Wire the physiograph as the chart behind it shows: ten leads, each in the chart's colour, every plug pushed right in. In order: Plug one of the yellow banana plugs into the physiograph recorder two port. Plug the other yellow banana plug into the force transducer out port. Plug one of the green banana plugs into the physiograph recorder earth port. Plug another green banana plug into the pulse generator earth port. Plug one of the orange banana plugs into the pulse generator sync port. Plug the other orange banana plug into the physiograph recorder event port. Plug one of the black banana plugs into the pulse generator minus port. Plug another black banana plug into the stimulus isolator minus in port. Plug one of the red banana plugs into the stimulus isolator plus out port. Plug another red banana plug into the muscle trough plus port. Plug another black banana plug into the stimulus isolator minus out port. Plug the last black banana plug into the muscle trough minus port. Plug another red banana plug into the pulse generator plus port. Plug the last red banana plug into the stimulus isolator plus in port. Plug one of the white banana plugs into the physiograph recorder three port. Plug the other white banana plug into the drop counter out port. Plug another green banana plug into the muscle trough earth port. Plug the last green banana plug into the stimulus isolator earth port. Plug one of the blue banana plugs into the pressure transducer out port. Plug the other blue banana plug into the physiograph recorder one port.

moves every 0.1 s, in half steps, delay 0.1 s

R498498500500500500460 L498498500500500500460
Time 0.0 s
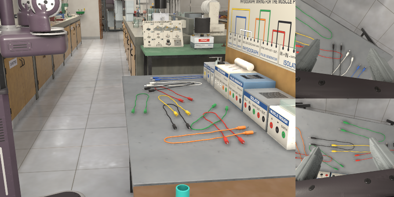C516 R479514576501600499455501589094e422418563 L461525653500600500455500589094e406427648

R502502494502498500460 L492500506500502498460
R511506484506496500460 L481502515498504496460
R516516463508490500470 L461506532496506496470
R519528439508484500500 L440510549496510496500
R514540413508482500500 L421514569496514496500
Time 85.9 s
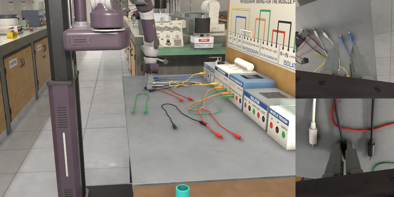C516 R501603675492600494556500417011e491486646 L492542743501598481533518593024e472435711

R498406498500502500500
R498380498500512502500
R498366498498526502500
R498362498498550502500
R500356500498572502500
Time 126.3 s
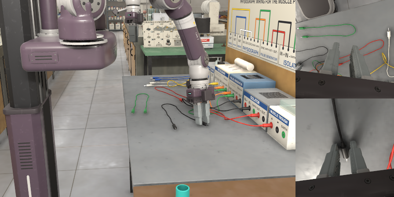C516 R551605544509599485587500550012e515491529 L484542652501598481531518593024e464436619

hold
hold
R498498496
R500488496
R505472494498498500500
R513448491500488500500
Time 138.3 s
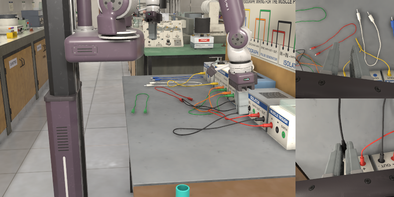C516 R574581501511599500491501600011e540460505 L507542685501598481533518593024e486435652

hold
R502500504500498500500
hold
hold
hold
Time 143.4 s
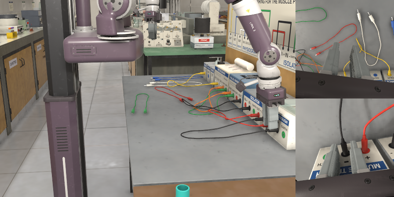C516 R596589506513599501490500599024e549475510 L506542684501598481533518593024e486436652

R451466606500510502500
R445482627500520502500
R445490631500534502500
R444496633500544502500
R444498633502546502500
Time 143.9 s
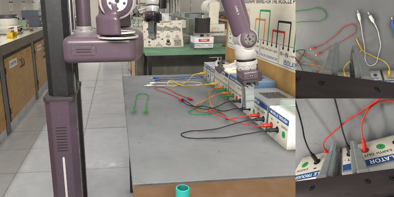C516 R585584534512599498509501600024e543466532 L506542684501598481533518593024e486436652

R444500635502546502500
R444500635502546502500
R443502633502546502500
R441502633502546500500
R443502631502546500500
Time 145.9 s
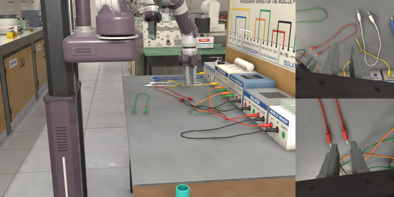C516 R549590624504599490592501539024e517491583 L506542684501598481533518593024e486436652

R500562498502492498500
R500558498500494500500
R500548500500496500500
R500532498
R498520498
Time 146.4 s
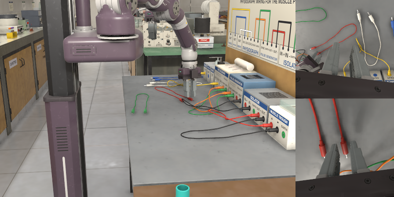C516 R550604624504599490590501543024e518504583 L506542684501598481533518593024e486436652

R498508498
hold
hold
hold
R498500498502500500476
hold
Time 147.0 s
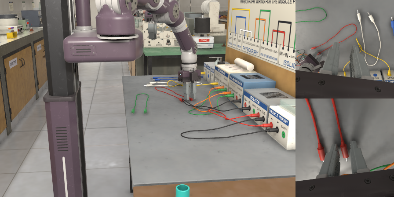C516 R550605624504599491590500543019e517505583 L506542684501598481533518593024e486436652

R498498498
hold
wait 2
R500486496
R505470490500498498500
R512446483500486500500
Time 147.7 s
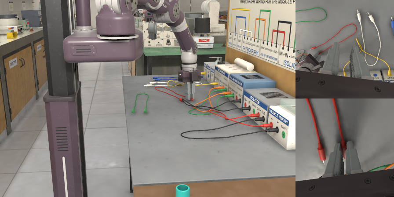C516 R550603623505599491590500544011e518502583 L506542684501598481533518593024e486436652

R519426472498470500500
R535420449498446500500
R553430429500424500500
R565454414500412502500
R571480409498410500500
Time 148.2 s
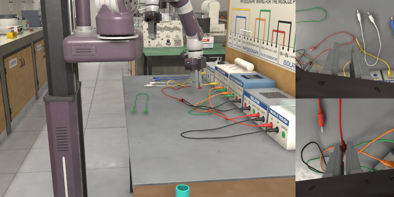C516 R561586609509600495555499583011e524480574 L506542684501598481533518593024e486436652

R577508411498410500500
R580528424498412500500
R573540453500432498500
R560544482500456498500
R541534496500478498500
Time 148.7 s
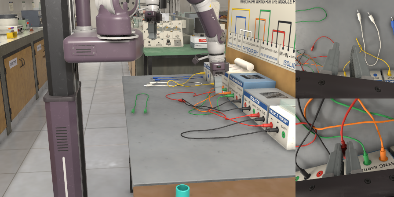C516 R580593594510600501492500600011e536486564 L506542684501598481533518593024e486436652

R524522500
R510508501
hold
R498498498
hold
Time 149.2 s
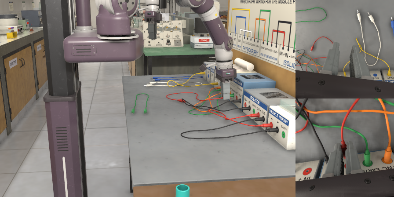C516 R583596594511599501489500599011e537490564 L506542684501598481533518593024e486436652

R500498500
R506500501
R512500503500500502500
R514500501
R514498499
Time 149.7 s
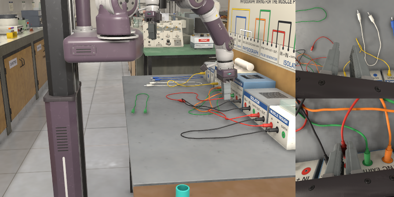C516 R585596595509600501490500599011e538493564 L506542684501598481533518593024e486436652

R516498500
R518498500
R518498502
R520498502502500496500
R520498502
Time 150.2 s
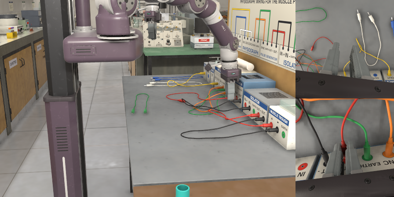C516 R589597595509600500490501599011e540497563 L506542684501598481533518593024e486436652

R522498502
R522498502
hold
R514496501
hold
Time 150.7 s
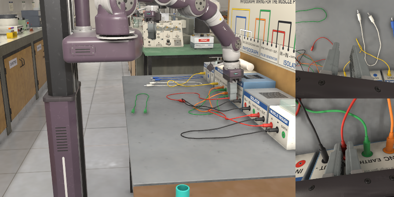C516 R591597595509600501490500599011e540498563 L506542684501598481533518593024e486436652

R506498501
R500498500
R498498500
hold
hold
hold
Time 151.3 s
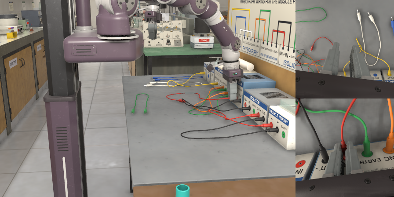C516 R591597595510599501490500599011e540497563 L506542684501598481533518593024e486436652

R498496500500500500513
hold
hold
hold
hold
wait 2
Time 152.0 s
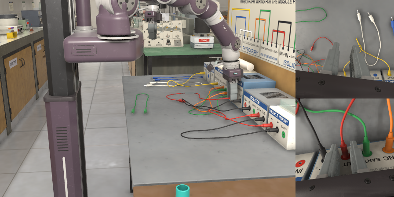C516 R591596596510599501490500599024e540497563 L506542684501598481533518593024e486436652

hold
R498492498
R494478497
R478456502
R455438510
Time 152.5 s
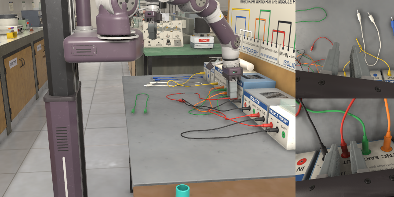C516 R589592596510599501490500599024e539491563 L506542684501598481533518593024e486436652

R423442524500506500500
R391464541500516500500
R368484551498534502500
R364496551498554502500
R366504549500570502500
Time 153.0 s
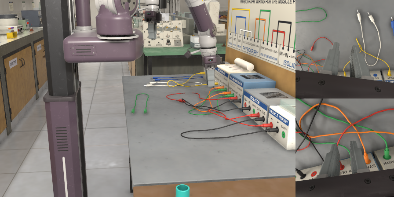C516 R562584607511599499513500599024e524476572 L506542684501598481533518593024e486436652

R373508546500576502500
R398508536500564502500
R429504523500546500500
R461502510500526500500
R482500502
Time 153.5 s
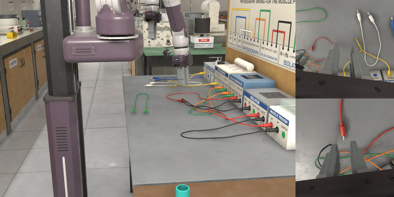C516 R539586616510599494558500581024e512475580 L506542684501598481533518593024e486436652

R494500499500502502500
hold
hold
R498518498
R498538498502502500500
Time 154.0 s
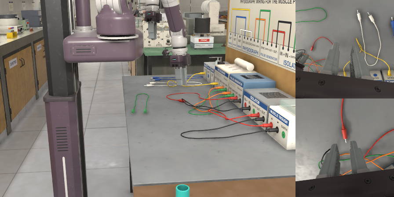C516 R539587616509599493559500581024e512477581 L506542684501598481533518593024e486436652

R500556498
R500566500500502500500
R498562500
R498552498
R498534498
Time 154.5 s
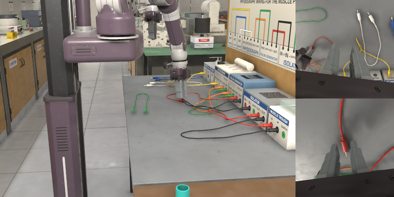C516 R539603616508599493560501580024e513491583 L506542684501598481533518593024e486436652

R498520498
R498508500
R498502498502500500476
hold
R498500498
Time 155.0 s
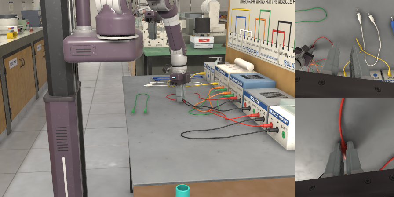C516 R539606616508600494560500580011e513493583 L506542684501598481533518593024e486436652

hold
R498498498
R503486494
R507470489
R514440479500494498500
R523416466500486498500
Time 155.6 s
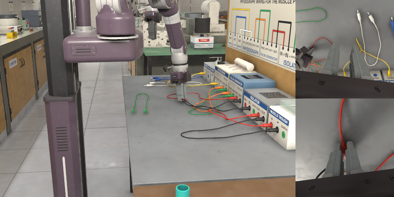C516 R540602615508599494560500580011e514486581 L506542684501598481533518593024e486436652

R542406444498474500500
R560412424498464502500
R574434405498458502500
R583462394498456500500
R587490390498456498500
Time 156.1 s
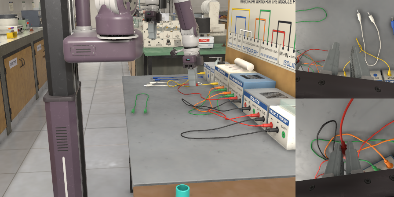C516 R554581597510600498534499594011e523467567 L506542684501598481533518593024e486436652

R587512390498456498500
R589534396498456498500
R590548408498458498500
R582554440500468498500
R569554473500480498500
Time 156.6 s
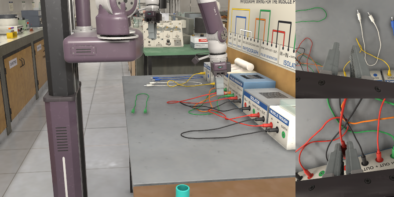C516 R577589571510599501496500600011e539475552 L506542684501598481533518593024e486436652

R547542491500490498500
R526526499
R510510499
hold
R500498498
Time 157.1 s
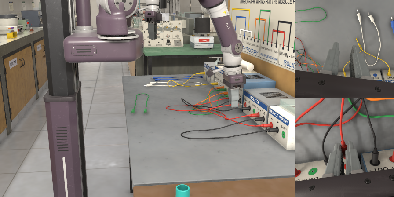C516 R586597570511599502490500599011e543483551 L506542684501598481533518593024e486436652

hold
hold
hold
R504500498500500502500
R510502499500498504500
R514502499
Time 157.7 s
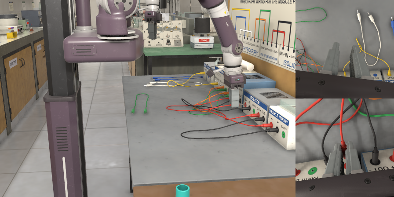C516 R587597570510600501490500599011e544485551 L506542684501598481533518593024e486436652

R514498499500500500500
R514498499
R516498500
R520498502
R522498502
